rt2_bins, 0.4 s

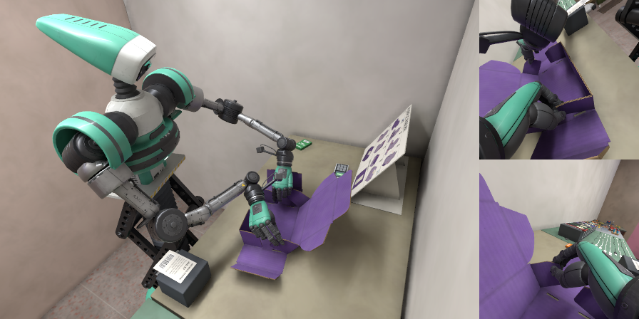R 483 -87 72, 52 -28 -81, 11 -92 39, 0, tips 25 47 121, 29 58 127, 9 54 125, -10 43 56, -22 42 51. L 435 142 42, -6 0 -100, -6 100 1, 0, tips 16 -41 123, 25 -51 126, 4 -44 120, -11 -42 56, -22 -42 51. Base. Camera 621 -675 792, -31 78 -55, 95 31 -10

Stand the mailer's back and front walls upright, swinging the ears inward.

0 128 128 125 128 124 130 254 128 128 128 128 128 128 128 128 128 128 128 128 128 128 128 128 128 128 128 128 128 255 128 128 128 128 128 128 128 128 128 128 128 128 128 128 128 128 128 128
